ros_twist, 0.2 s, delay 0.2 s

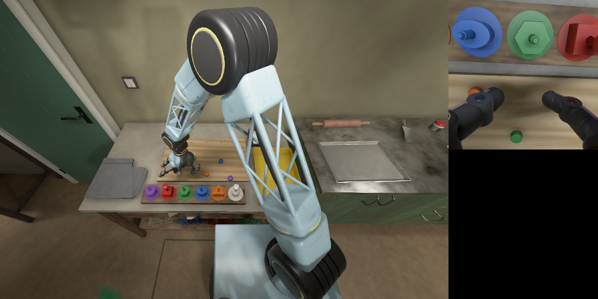R 481 406 148, 0 3 -100, 1 100 3, 45, tips 0 -35 176, 30 124 157, 0 33 178, -30 125 157. Base. Camera 16 203 924, 62 0 -78, 0 -100 0

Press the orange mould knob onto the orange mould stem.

twist: {linear: {x: 0.103, y: -0.170, z: -0.092}, angular: {x: 0.01, y: 0.00, z: 0.02}}
gripper: {position: 0.046}
thumb: {thumb_x: 0.000, thumb_y: 0.000, thumb_z: 0.000}
index: {index_x: 0.000, index_y: 0.000, index_z: 0.000}
middle: {middle_x: 0.000, middle_y: 0.000, middle_z: 0.000}
ring: {ring_x: 0.000, ring_y: 0.000, ring_z: 0.000}
cmd_vel: {linear: {x: 0.000, y: 0.000}, angular: {z: 0.00}}
